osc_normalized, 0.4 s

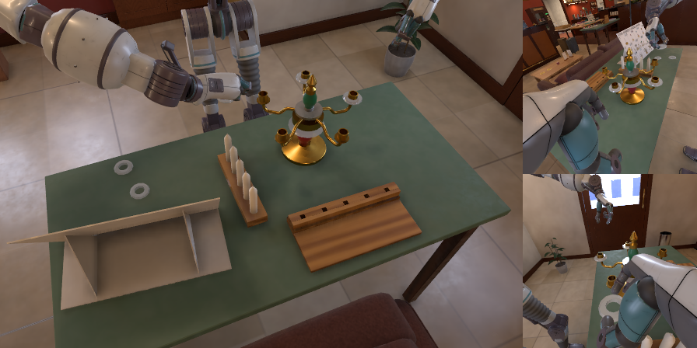R 433 -113 222, -56 18 -81, 26 96 3, 29, tips 24 25 137, 25 92 139, 9 56 79. L 387 447 263, -22 -26 -94, -78 63 0, 40, tips 22 -16 146, 22 -99 147, 8 -54 93. Base. Camera 1267 -291 941, -58 20 -79, 32 95 0

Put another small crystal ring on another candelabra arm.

[-0.027, 0.515, 0.052, 0.011, -0.013, 0.211, 0.76, 0.000, 0.000, 0.000, 0.000, 0.000, 0.000, 0.000, 0.000, 0.000, 0.000, 0.000, 0.000, 0.000, 0.000, 0.000, 0.32, 0.000, 0.000, 0.000, 0.000, 0.000, 0.000, 0.000, 0.000, 0.000, 0.000, 0.000, 0.000]
